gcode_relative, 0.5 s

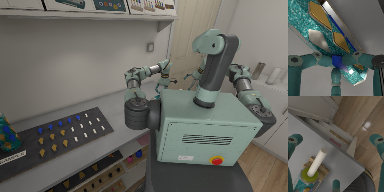R 725 -210 137, 29 24 -93, -71 -59 -37, 138, tips 0 -77 146, 66 39 147, -66 39 146. L 576 52 109, 0 0 -100, -86 -51 0, 20, tips 0 21 133, 15 -8 132, -14 -8 132. Base. Camera -335 196 659, 84 0 -54, 3 -100 5

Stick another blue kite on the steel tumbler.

T2 G91 G1 X-0.4 Y0.6 Z-4.5 A0.0 B0.0 C-0.3 S5.4
